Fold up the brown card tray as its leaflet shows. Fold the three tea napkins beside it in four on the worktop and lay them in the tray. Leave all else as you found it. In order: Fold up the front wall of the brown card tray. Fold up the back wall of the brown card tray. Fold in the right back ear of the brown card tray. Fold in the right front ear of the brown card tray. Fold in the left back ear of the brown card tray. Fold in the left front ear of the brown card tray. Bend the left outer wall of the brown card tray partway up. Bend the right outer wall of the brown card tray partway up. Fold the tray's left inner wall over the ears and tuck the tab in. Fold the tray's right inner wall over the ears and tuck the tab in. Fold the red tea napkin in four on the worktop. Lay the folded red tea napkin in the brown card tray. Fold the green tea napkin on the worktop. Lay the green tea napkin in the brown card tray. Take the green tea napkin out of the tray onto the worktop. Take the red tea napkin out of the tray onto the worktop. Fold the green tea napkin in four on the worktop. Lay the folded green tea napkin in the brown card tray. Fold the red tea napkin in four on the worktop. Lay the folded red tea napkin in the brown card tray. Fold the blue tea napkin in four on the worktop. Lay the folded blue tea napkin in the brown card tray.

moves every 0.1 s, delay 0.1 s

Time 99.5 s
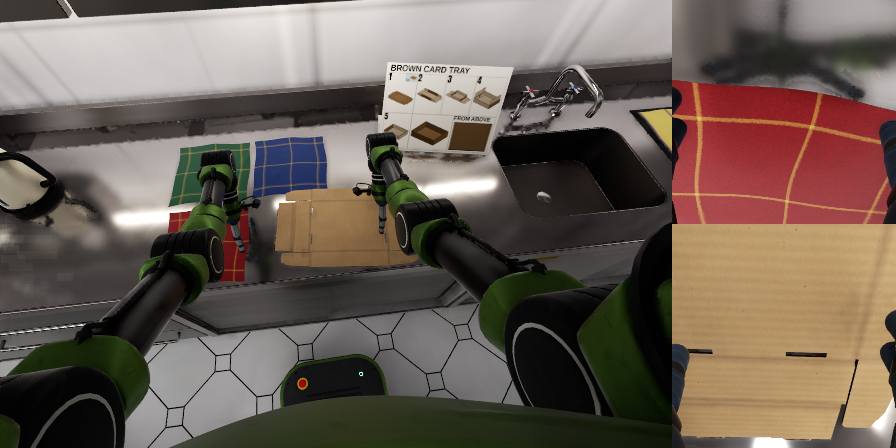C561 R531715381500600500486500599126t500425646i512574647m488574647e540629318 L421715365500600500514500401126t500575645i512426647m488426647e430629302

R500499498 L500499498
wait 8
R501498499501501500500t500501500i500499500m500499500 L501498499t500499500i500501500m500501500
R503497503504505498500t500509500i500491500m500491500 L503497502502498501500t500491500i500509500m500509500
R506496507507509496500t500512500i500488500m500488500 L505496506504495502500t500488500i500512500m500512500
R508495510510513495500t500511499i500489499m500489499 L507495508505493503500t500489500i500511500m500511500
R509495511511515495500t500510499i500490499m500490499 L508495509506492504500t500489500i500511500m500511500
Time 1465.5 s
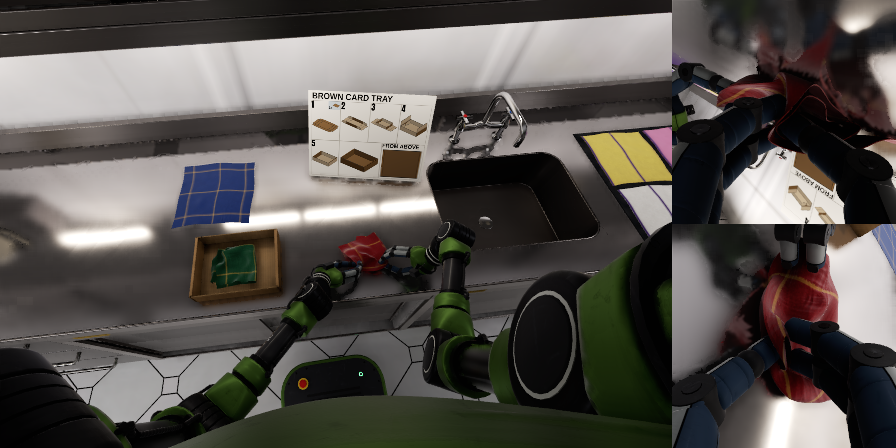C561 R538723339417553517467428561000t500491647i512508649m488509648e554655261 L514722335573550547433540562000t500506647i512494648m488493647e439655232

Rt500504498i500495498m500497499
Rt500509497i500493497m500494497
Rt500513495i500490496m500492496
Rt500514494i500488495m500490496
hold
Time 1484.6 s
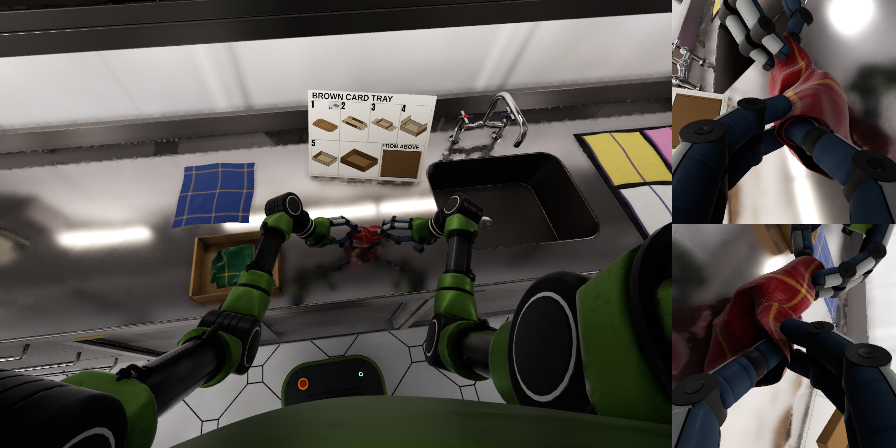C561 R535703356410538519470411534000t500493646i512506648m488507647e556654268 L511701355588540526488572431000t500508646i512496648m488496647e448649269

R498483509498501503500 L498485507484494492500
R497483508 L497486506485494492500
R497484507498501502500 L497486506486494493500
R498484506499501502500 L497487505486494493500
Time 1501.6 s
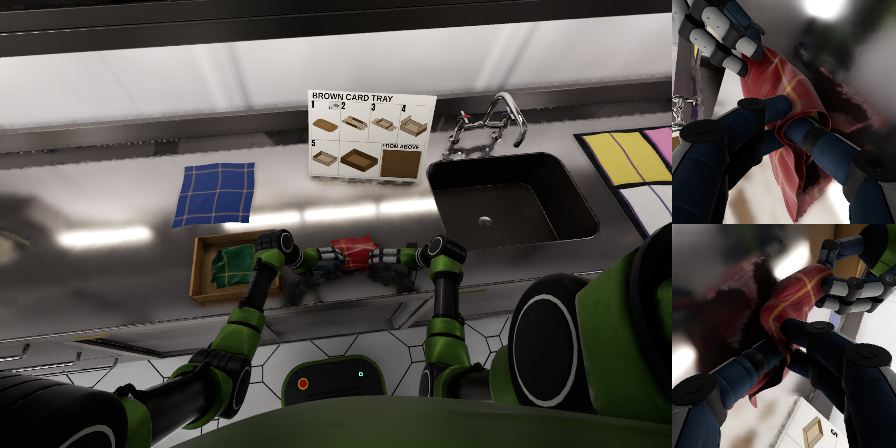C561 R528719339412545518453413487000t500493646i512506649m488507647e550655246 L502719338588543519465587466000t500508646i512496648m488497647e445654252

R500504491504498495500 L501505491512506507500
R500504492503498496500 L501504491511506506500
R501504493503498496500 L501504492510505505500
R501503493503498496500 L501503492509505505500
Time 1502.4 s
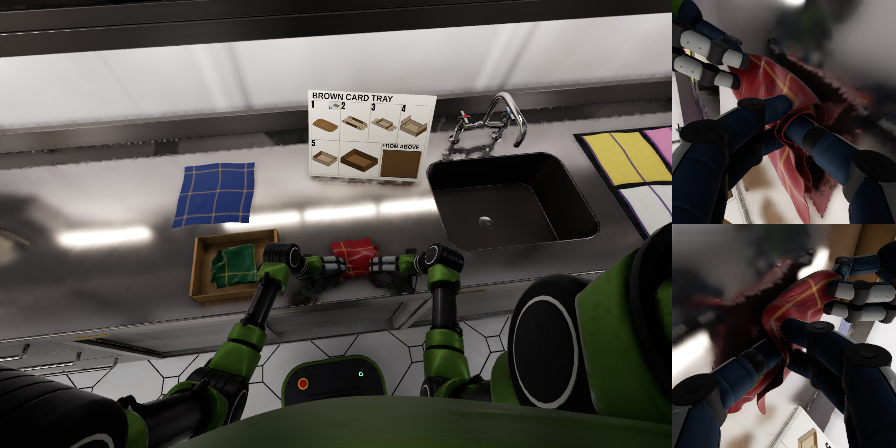C561 R529722335416551517446419479000t500493646i512506649m488507647e549655241 L503722333585550519451587490000t500508646i512496648m488497647e444655244

R500502496502499498500 L500501496506503503500
hold
hold
hold
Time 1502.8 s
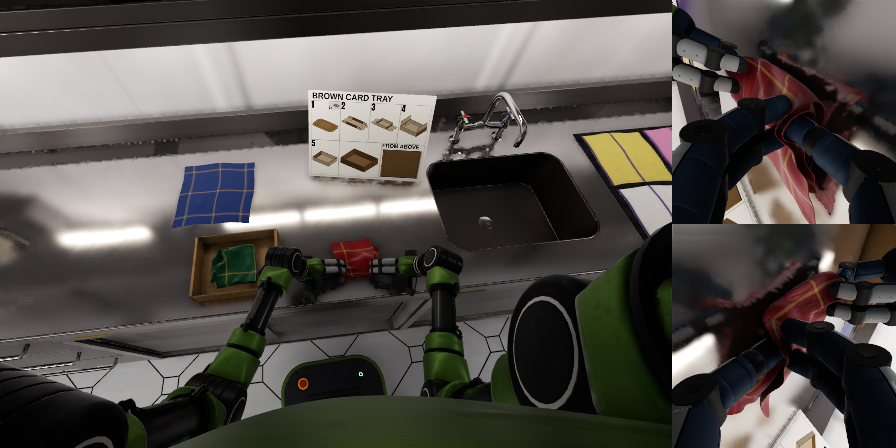C561 R529723334417553517444420477000t500493646i512506649m488507647e549654240 L503723332584551520448586497000t500508646i512496648m488497647e444655242

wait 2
Rt500510495i500491495m500492496 Lt500491496i500509496m500506497
Rt500503498i500497497m500498498 Lt500497498i500501498m500500499
Rt500494499i500505498m500505499 Lt500505499i500492498m500492499
Rt500491500i500508499m500507500 Lt500509500i500489499m500489500
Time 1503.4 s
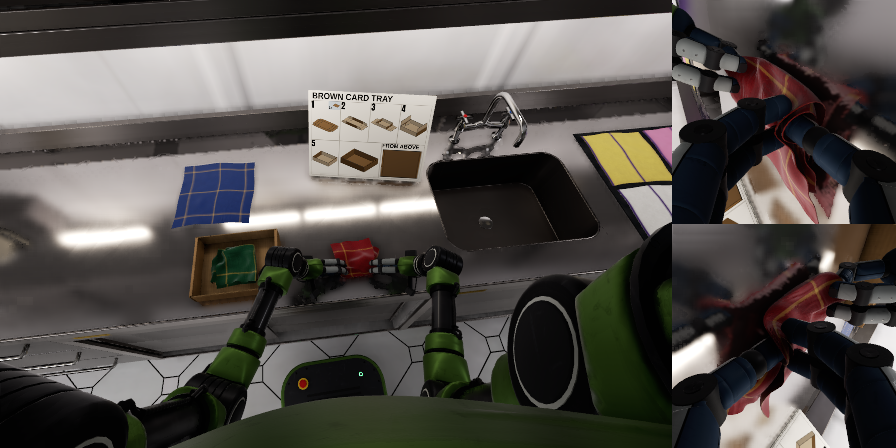C561 R529723334417553518444420477000t500493646i512507648m488507647e549654239 L503723332584551520448586497000t500508646i512496648m488496647e444655242

Rt500491500i500509499m500508500 Lt500509500i500489499m500489500
Rt500495500i500505500m500505500 Li500494501m500494501
Rm500502500 Lt500501500
hold
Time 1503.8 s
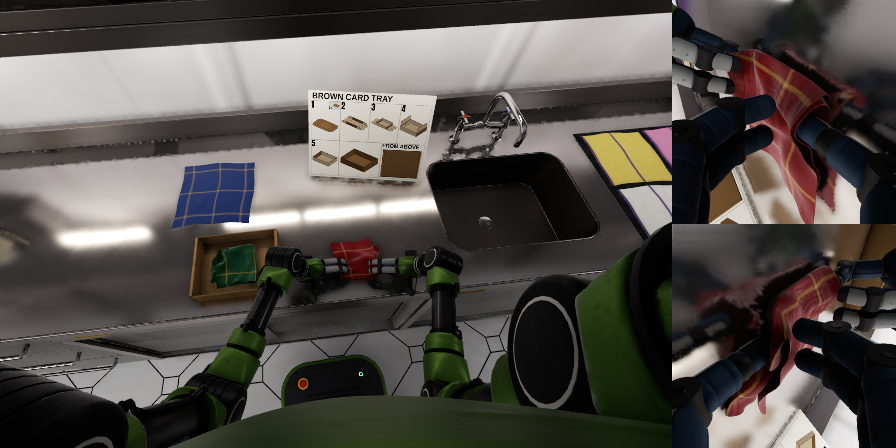C561 R529723334417553518444420477014t500484645i512515647m488515647e549654239 L503723332584551520448586497014t500516645i512485646m488485646e444655242

hold
R500500499 L500499499
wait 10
R499500499t500505500i500495500m500495500 L500500499t500496500i500506499m500506499
L501500498
R498500498t500505500i500495500m500494500 L502501498t500495500i500505500m500505500
R498499498t500505500i500495500m500494500 Lt500495500i500504500m500504500
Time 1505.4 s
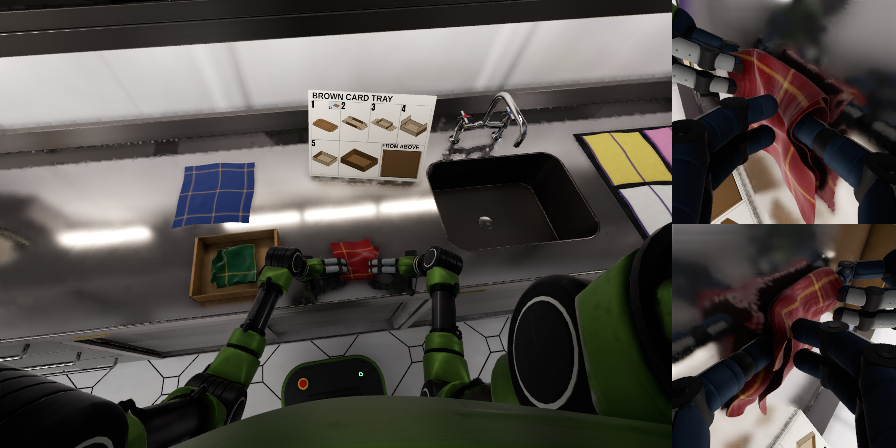C561 R529723334417553517444420477008t500487645i512512647m488512647e549654239 L503723332584551520448586497008t500513645i512489646m488488646e444655242

Rt500505500i500495500m500494500 L502501499t500495500i500504500m500504500
Rt500505500i500494500m500494500 L501500499t500495500i500505500m500505500
Rt500505500i500494500m500493500 Lt500495500i500505500m500505500
Ri500493499m500492499 Lt500495500i500505500m500505500
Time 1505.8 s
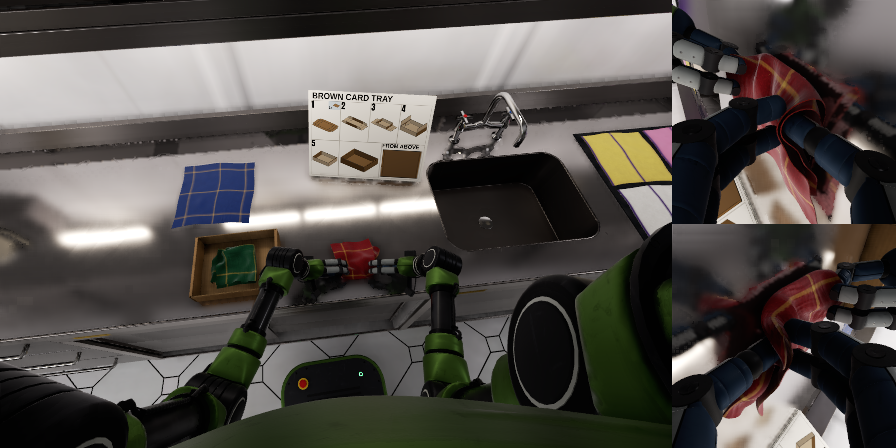C561 R529723334417553518444420477000t500491646i512508647m488508648e549654239 L504723332584551520448586497000t500508645i512493647m488493647e444655242

Rt500505498i500495498m500494498 Lt500494500i500506500m500506500
Rt500510496i500492497m500491496 Lt500495498i500504498m500504498
Rt500513494i500490495m500489494 Lt500491496i500508497m500508497
Rt500513494 Lt500487494i500511495m500511495
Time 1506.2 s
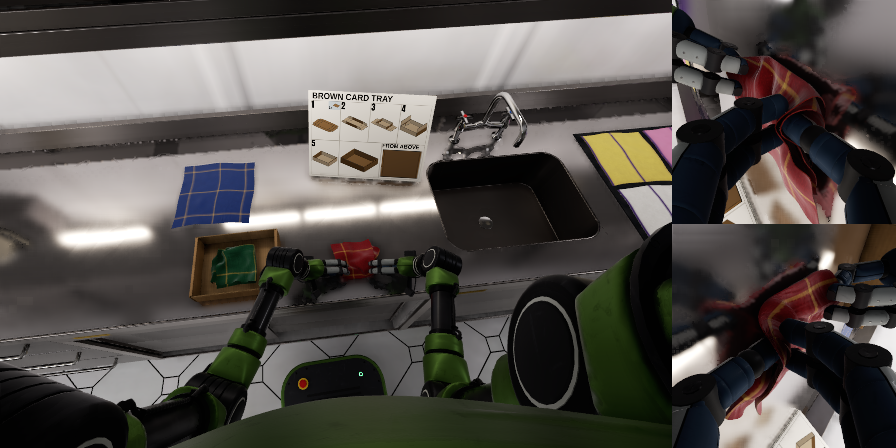C561 R529723334417553517444420477000t500491647i512506648m488506649e549654239 L504723332584551520448586497000t500507647i512494648m488495648e444655242

Rm500489495
hold
hold
R500497501498501501500 L499497501497498498500
R500495503497502503500 L499494504495497497500
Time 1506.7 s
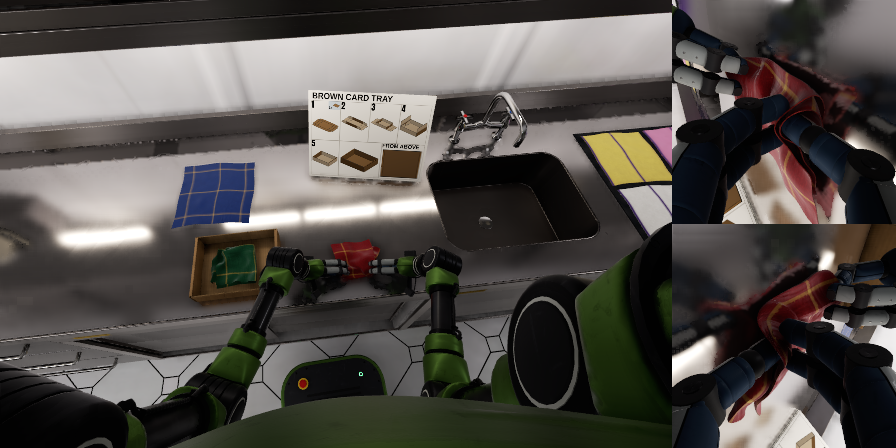C561 R529723334417553517444420477000t500492646i512505648m488506648e549654239 L504723332584551520448586497000t500506647i512495648m488495648e444655242

R500493505496503504500 L498492506493495495500
R500493506495503504500 L498492507492495495500
R500492506495503504500 L497492507491494494500
R500492506494503505500 L498491507491494494500
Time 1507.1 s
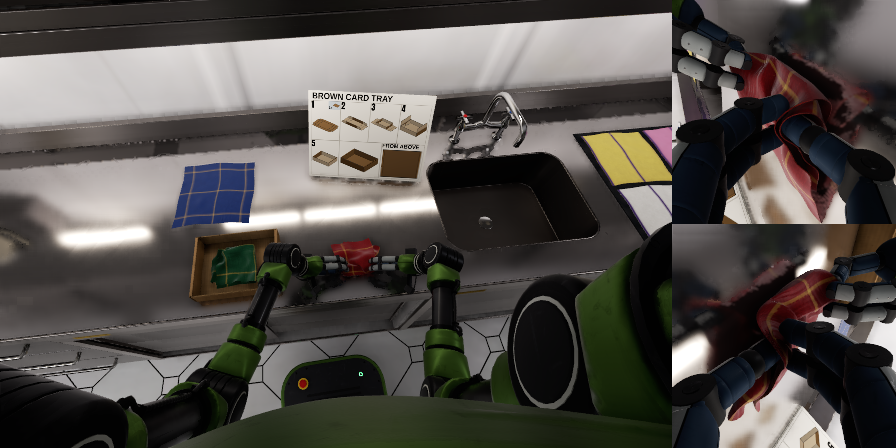C561 R528721336415551518447417482000t500492646i512505648m488506648e549655241 L504721334585549520453587488000t500506647i512495648m488495648e444655244

R499491506494504505500 L497490508490494493500
R499490507494504506500 L497490508490494493500
R499489508493504506500 L497489509489493492500
R499489509493504506500 L498488510488492492500
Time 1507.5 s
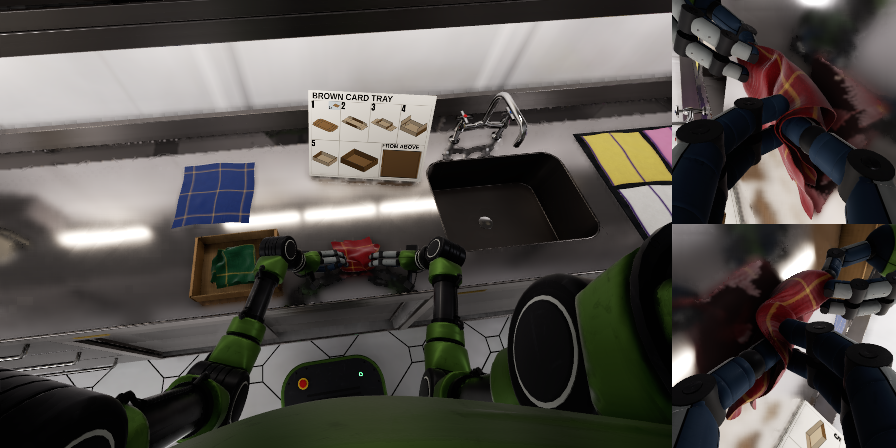C561 R528719338413547518451414489000t500492646i512505648m488506648e549655244 L503719336587545521460589476000t500506647i512495648m488495648e444655247

R499488509492504507500 L498488510487492491500
R499488510492504507500 L498489510486492491500
R499487510491505508500 L497488510486492490500
R499487510491505508500 L497488510485491490500
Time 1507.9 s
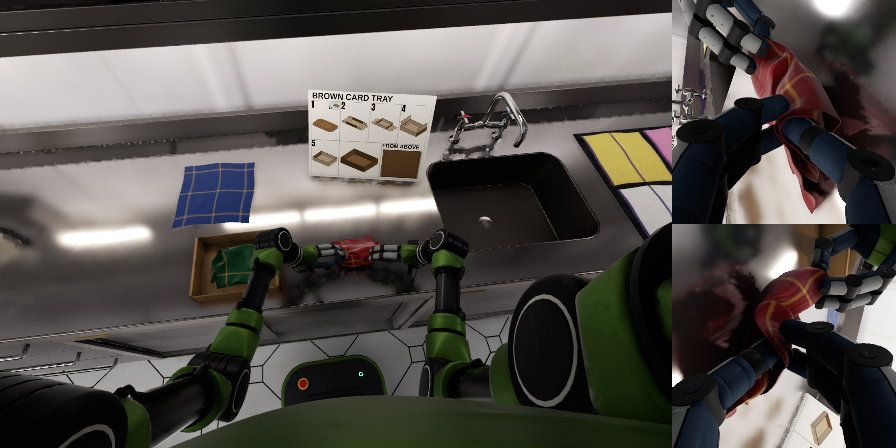C561 R528715341411542518457410499000t500492646i512505648m488506648e550655248 L502715340589539523472587461000t500506647i512495648m488495648e445654251

R499487511491505508500 L497488510485491490500
R499486511490505508500 L497487511484491489500
R499485512490505508500 L498487511484490489500
R498485512490506509500 L498486511483490489500
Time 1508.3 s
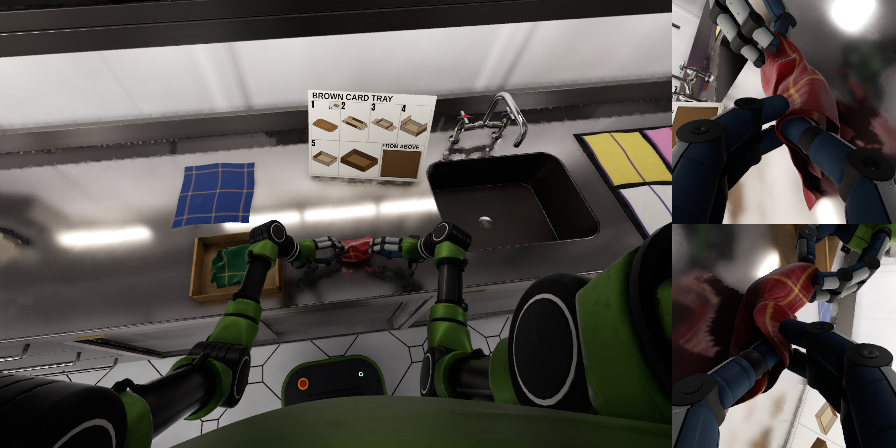C561 R528711345409536519465407511000t500492646i512505648m488506648e552655253 L502711343591533526486582444000t500506647i512495648m488495648e444653256

R498484513490506509500 L497485512483490489500
R498483514490506509500 L497485513483490488500
R498482515490505508500 L497483515484490488500
R497480517491505508500 L497483516484490489500
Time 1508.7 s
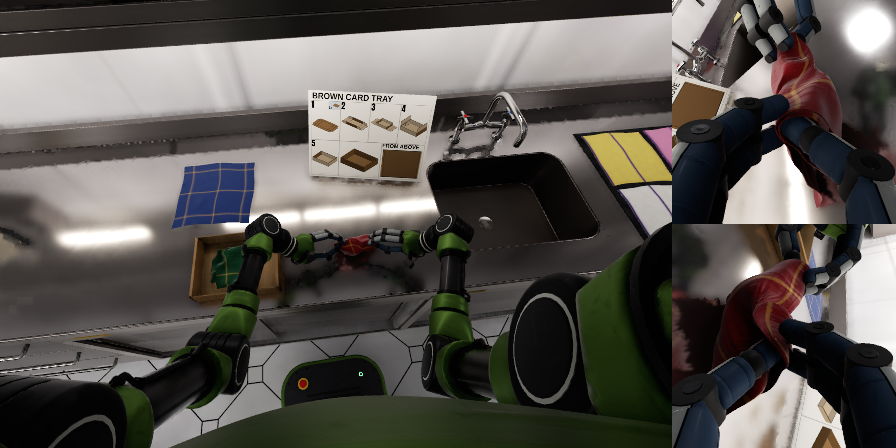C561 R527706349407529522476406523000t500492646i512505648m488505648e553655258 L501707348591528530502571430000t500506647i512495648m488495648e444652260

R497480518491506506500 L497481517485489490500
R496479519493506505500 L497480518486488490500
R496478520493506503500 L497479519487487491500
R496477521494506503500 L496478521488486491500
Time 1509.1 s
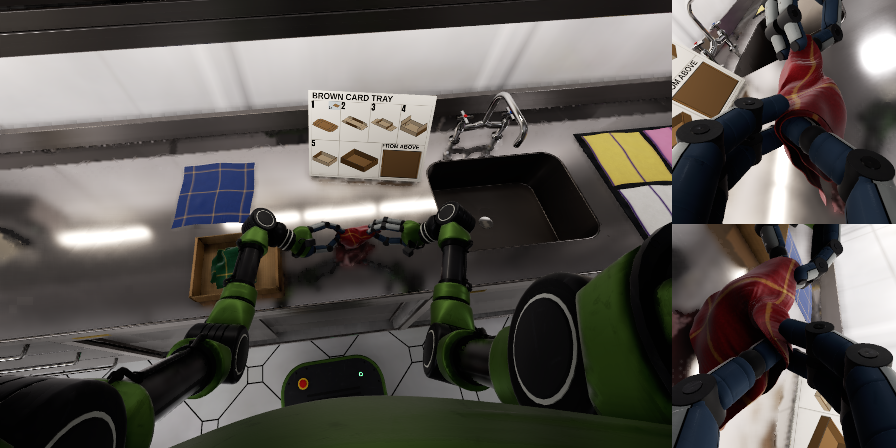C561 R526700355407525525483407533000t500492646i512505648m488505648e554655263 L500701353590523537518557420000t500506647i512495648m488495648e443651264

R496477522494506502500 L496477522489487492500
R496478522495506502500 L496477522489488492500
R496478522495505502500 L497477522490489493500
R496479522496505502500 L497478522490489493500
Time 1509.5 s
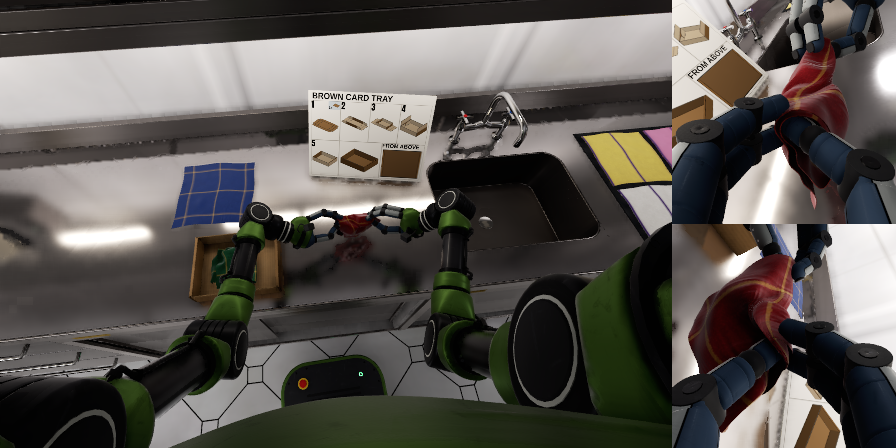C561 R525693362408525529488409540000t500492646i512505648m488505648e555654268 L499694361586521547534545417000t500506647i512495648m488495648e443650266

R497479521496504502500 L497479521491490494500
R497480520496504502500 L497479521492490494500
R497480519496504502500 L497480520493491495500
R496481518496504502500 L497480519493491495500
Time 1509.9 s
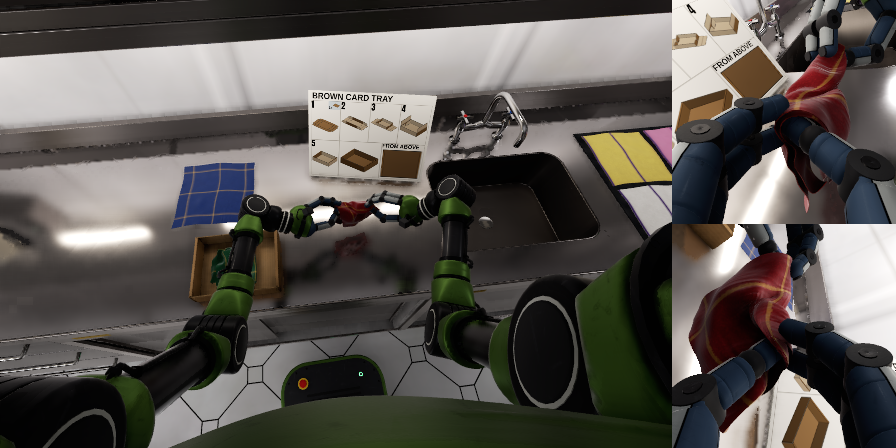C561 R524687369409525532492411544000t500492646i512505648m488505648e556653273 L498688368582520554546534418000t500506647i512495648m488495648e443650268

R496482518497504502500 L497481518493492495500
R496483517497503501500 L497482517493492495500
R497487512498502501500 L498487512
hold
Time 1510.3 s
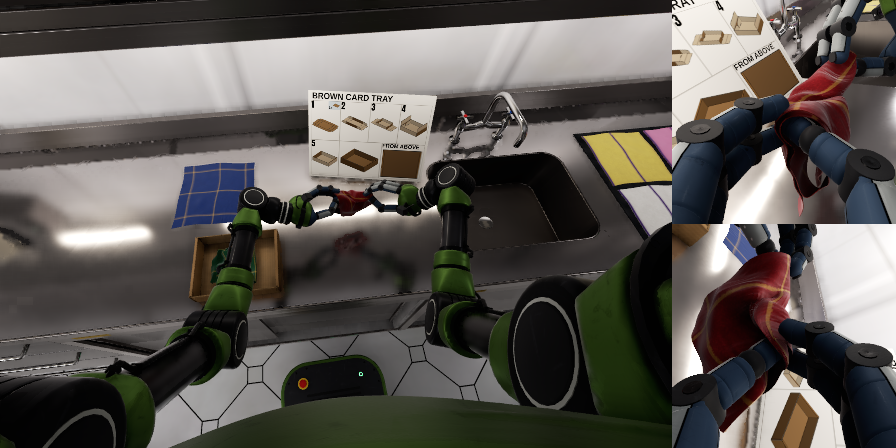C561 R523682375410524535495412548000t500492646i512505648m488505648e556651278 L497682374578521559554525420000t500506647i512495648m488495648e443649270

hold
R500498500
hold
hold
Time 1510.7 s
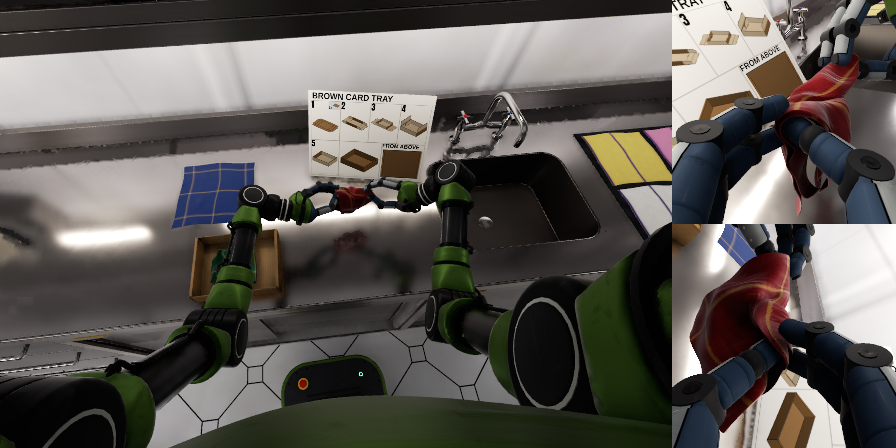C561 R523680376410524535496413549000t500492646i512505648m488505648e557651280 L497681375577521560556524421000t500506647i512495648m488495648e443649270

hold
hold
L499499499
hold
B500504500
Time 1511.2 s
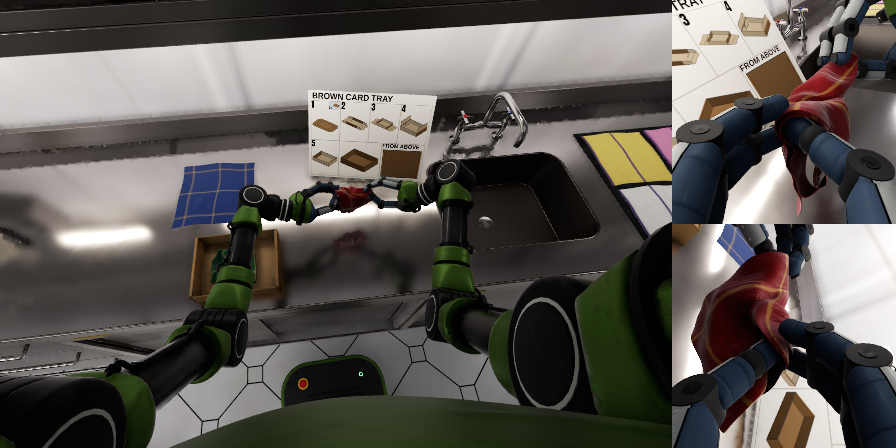C561 R523680377410524535496413549000t500492646i512505648m488505648e557651280 L497681375577521560556524421000t500506647i512495648m488495648e443649270

B500512500
B500524500
B500535500
B500545501
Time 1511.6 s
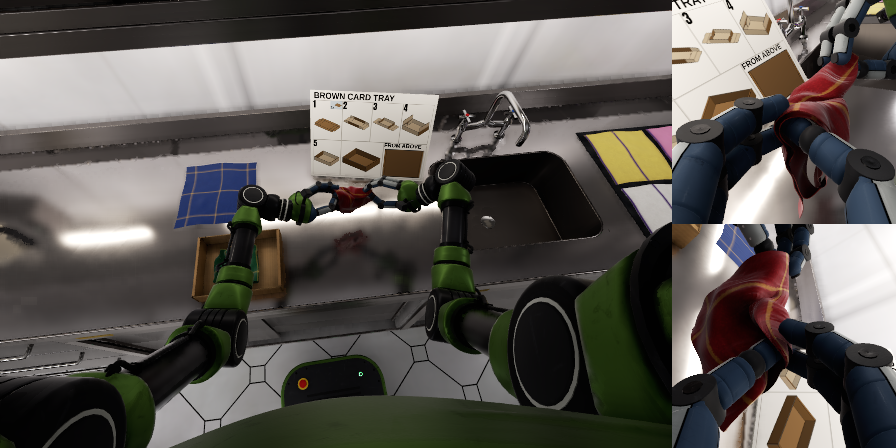C561 R521681376410524535496413549000t500492646i512505648m488505648e553651279 L495681375577521560556524421000t500506647i512495648m488495648e439649270

B500553501
B501559501
B501564500
B500568500
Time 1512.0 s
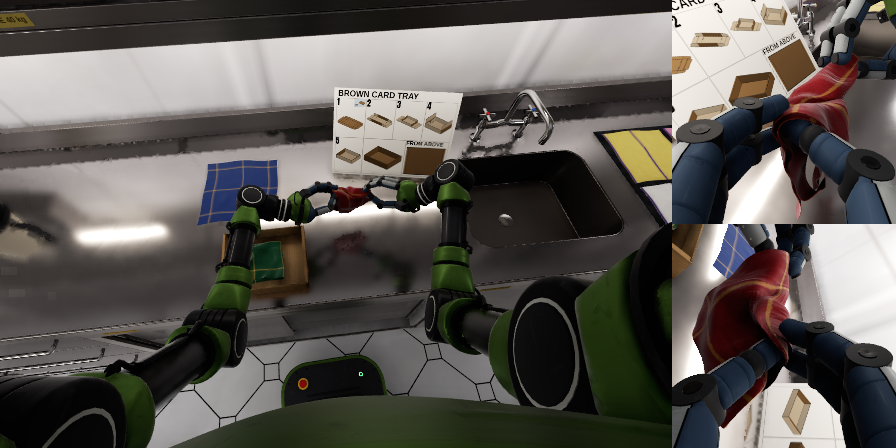C560 R524677380411524538497413549000t500492646i512505648m488505648e556648282 L498678379578521559554524419000t500506647i512495648m488495648e442645275

B500570500
B500570501
B501569501
B500566501
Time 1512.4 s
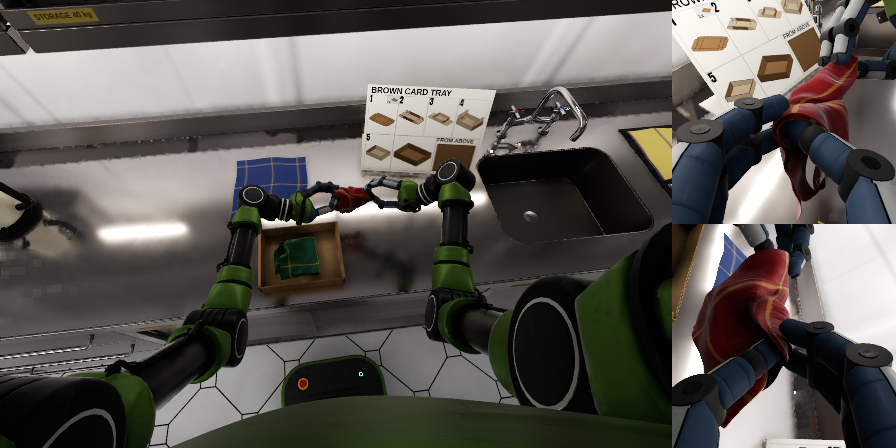C561 R522675377410524536496413549000t500492646i512505648m488505648e552646280 L496676376577521560556524421000t500506647i512495648m488495648e438644270

B500560500
B500553501
B501545501
B501535500
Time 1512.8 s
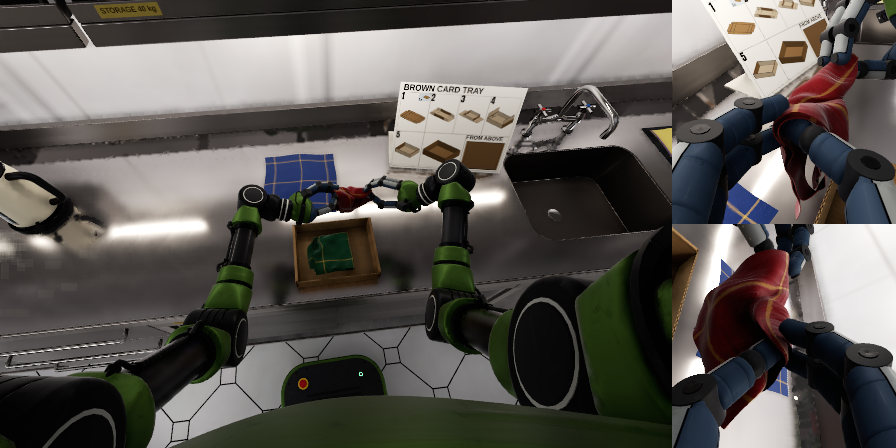C561 R523679378410524536496413549000t500492646i512505648m488505648e557649281 L497679377577520560556524420000t500506647i512495648m488495648e443647272

B500525500
B500514500
hold
hold
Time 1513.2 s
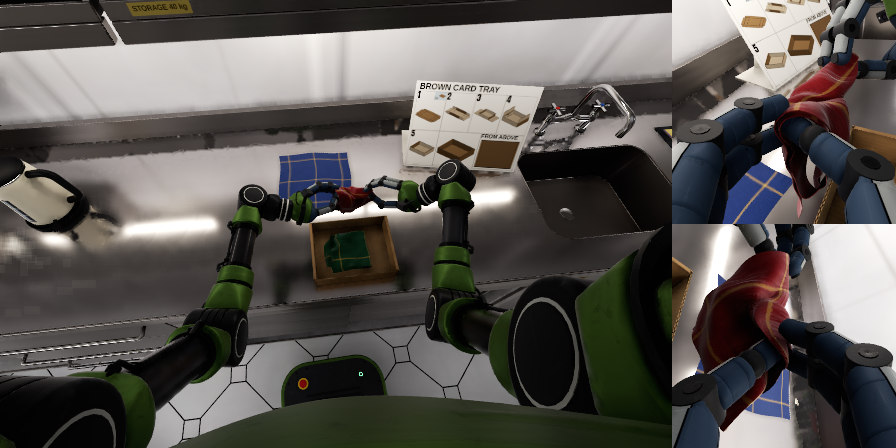C561 R521682381410524537496413549000t500492646i512505648m488505648e554652284 L495682380578520559555524420000t500506647i512495648m488495648e440650276

hold
hold
hold
hold
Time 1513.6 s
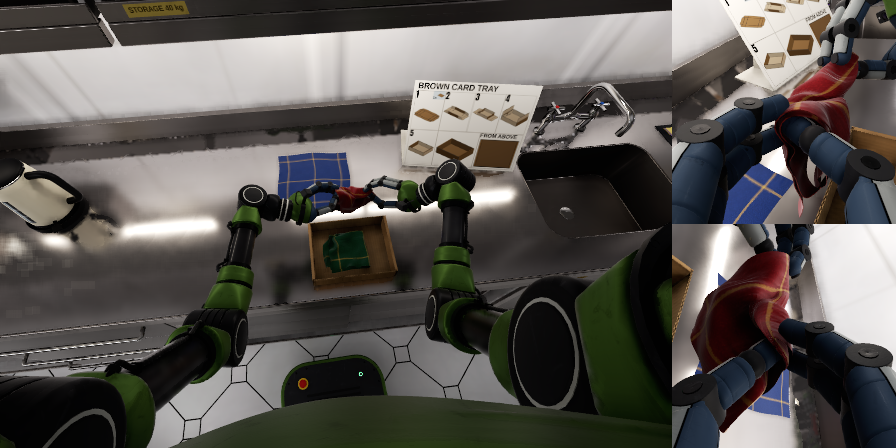C561 R525680380409524535496413549000t500492646i512505648m488505648e559651284 L500681379577521561556524421000t500506647i512495648m488495648e445649274

hold
hold
hold
hold
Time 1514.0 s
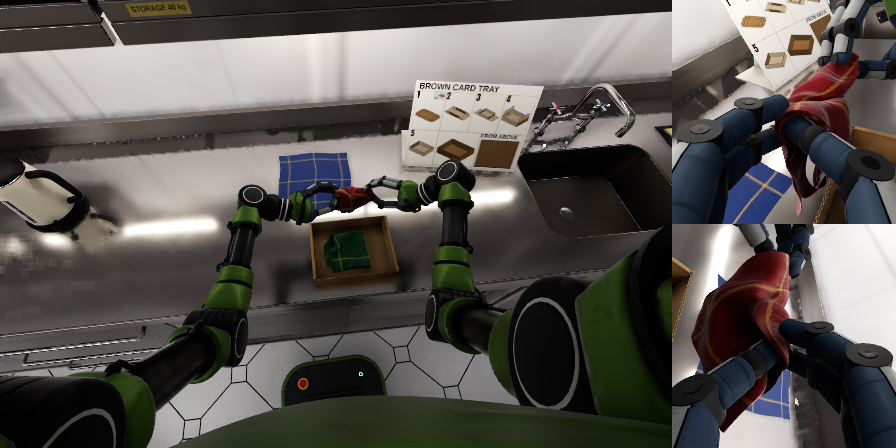C561 R521682381410524537497413549000t500492646i512505648m488505648e554652284 L495682380578521559555524420000t500506647i512495648m488495648e440650276

R500501504500500501500 L499501504
R498503509499500501500 L498503509500499500500
R497505513499499502500 L497505513
R497506514498499502500 L497506514500498500500
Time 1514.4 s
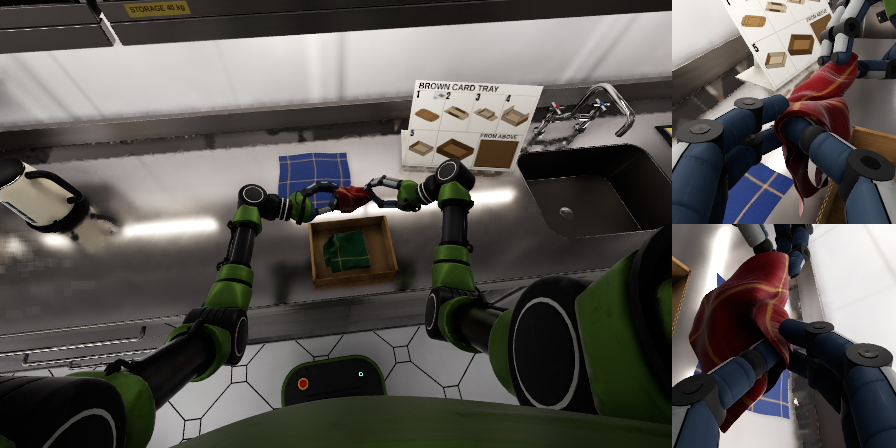C561 R525681381409523535496413549000t500492646i512505648m488505648e560650285 L499681380577521561556524421000t500506647i512495648m488495648e446648275

R498507513498499502500 L497507513
R499508511498500502500 L497508511500498500500
R499509507499499503500 L498509507
R499511504499499503500 L498510504500498500500
